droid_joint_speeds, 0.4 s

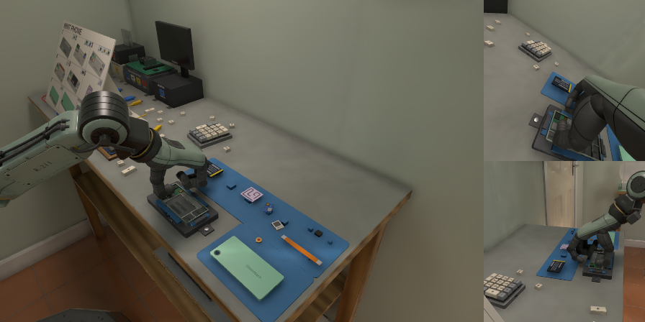R joints 49 -9 125 21 -85 -26, 404 -232 15, 2 7 -100, 95 -31 0, 19, tips 22 30 128, 23 83 131, 8 53 89, -14 48 79. Torso joints 623. Camera 40 -660 461, 67 48 -56, 58 -82 -2

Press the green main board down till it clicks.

[-0.01, -0.02, -0.12, 0.00, 0.13, -0.04, 0.84, 0.000, 0.000, 0.000, 0.000, 0.000, 0.000, 0.000, 0.000, 0.000, 0.000, 0.000, 0.000, -0.001]
